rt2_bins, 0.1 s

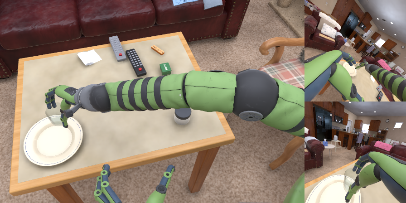R 922 43 849, 37 28 -89, 91 -30 29, 67, tips 15 -2 145, 23 81 144, 6 79 144. L 541 130 1032, 51 -78 -37, -84 -55 0, 118, tips 15 27 141, 23 -110 144, 6 -110 144. Camera 411 296 1564, 30 -51 -80, -86 -51 0

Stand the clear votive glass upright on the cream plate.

0 130 135 116 128 128 129 142 128 128 128 128 128 128 128 128 128 128 128 128 128 128 128 0 128 128 128 128 128 128 128 128 128
